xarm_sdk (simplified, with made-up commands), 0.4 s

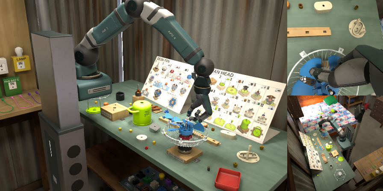R 292 -455 154, -42 43 -80, 55 -58 -60, 0, tips 57 35 119, 20 41 115, 5 40 64. Base. Camera -470 -1103 615, 58 74 -33, 79 -62 0
arm.set_servo_cartesian([291.6, -455.3, 153.8, -143.2, 0.0, 43.9])
arm.set_gripper_position(0)
arm.move_thumb(56.6, 34.6, 118.7)
arm.move_index(20.3, 40.9, 115.0)
arm.move_middle(5.5, 40.4, 64.1)
base.move(0.0, 0.0, 0.0)

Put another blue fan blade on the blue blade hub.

arm.set_servo_cartesian([352.2, -387.3, 153.3, -143.3, 0.1, 52.4])
arm.move_thumb(57.3, 34.6, 118.2)
arm.move_index(20.2, 41.1, 115.9)
arm.move_middle(5.5, 39.8, 64.0)
